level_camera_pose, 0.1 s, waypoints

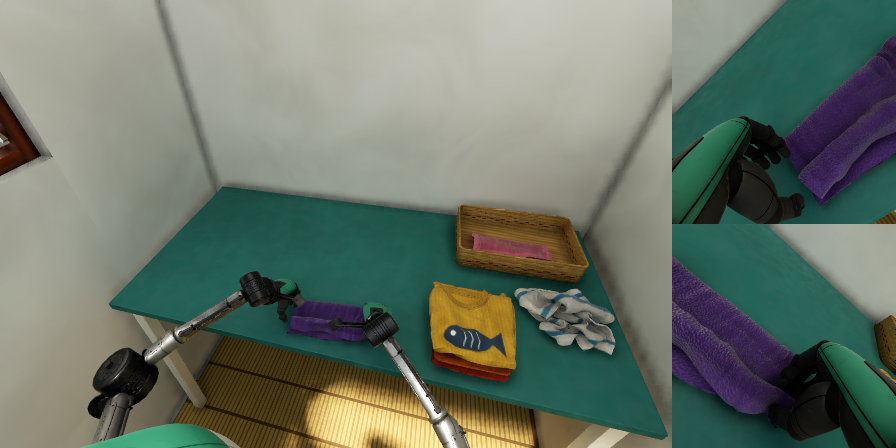R 60 832 556, -4 100 9, 9 -8 99, 17, tips 15 32 124, 20 63 125, 4 64 125, -12 60 122, -28 62 109. L -163 789 598, -1 100 -3, -32 -3 -95, 44, tips 15 -17 124, 21 -76 125, 4 -77 125, -13 -77 122, -27 -79 110. Base. Camera 1651, -2 62 78, 100 4 0
R515708389496600509509492599017t500500500i500500500m500500500r500500500l500500500 L459697399499600497468497405044t500500500i500500500m500500500r500500500l500500500 B500500500

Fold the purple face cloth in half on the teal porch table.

R515708389495600508509492599013t500506498i500499500m500499500r500499500l500499500 L459697400499600497469497405044
